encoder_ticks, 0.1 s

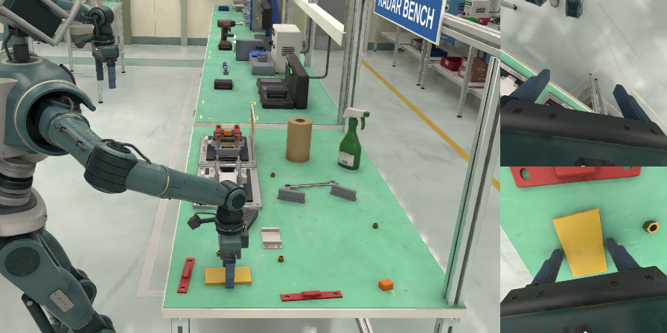R joints 70 90 -94 94 -92 65 -149, 342 -534 864, 0 0 -100, 44 90 0, 77. L joints -16 127 37 124 -51 84 -132, 328 256 1162, 0 0 -100, 0 100 0, 110. Torso joints 433. Base. Camera -235 -1491 1619, 51 77 -39, 84 -54 3
2839,3069,974,3121,1003,2789,355,77,1871,3490,2469,3455,1462,2999,551,110,433,0,0,2048

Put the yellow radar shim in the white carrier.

2839,3067,974,3121,1003,2790,356,37,1871,3490,2469,3455,1462,2999,551,110,433,0,0,2048
